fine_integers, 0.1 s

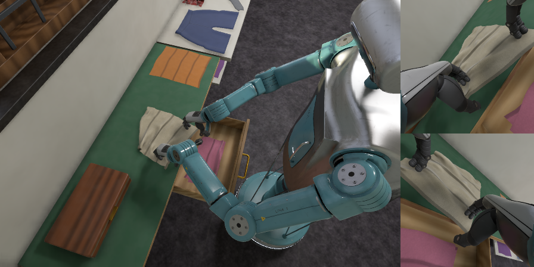R 534 -31 798, -5 1 -100, 96 -29 -5, 58, tips 15 10 124, 21 83 125, 4 83 125. L 589 143 798, -5 2 -100, -96 28 6, 57, tips 15 -11 124, 22 -83 125, 4 -83 126. Base. Camera 377 526 1696, 12 -52 -85, -96 -29 4
53449,-3113,79825,-24858,-18533,504,5755,1494,1035,12446,2093,8291,12541,394,8290,12548,58907,14299,79759,18585,-24905,-683,5704,1507,-1086,12447,2153,-8308,12538,391,-8274,12558,0,0,0

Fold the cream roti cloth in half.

53449,-3113,79625,-24861,-18532,505,5723,1502,1046,12448,2123,8287,12604,404,8345,12510,58906,14299,79659,18587,-24900,-685,5704,1461,-1123,12409,2154,-8315,12534,395,-8295,12562,4,4,0
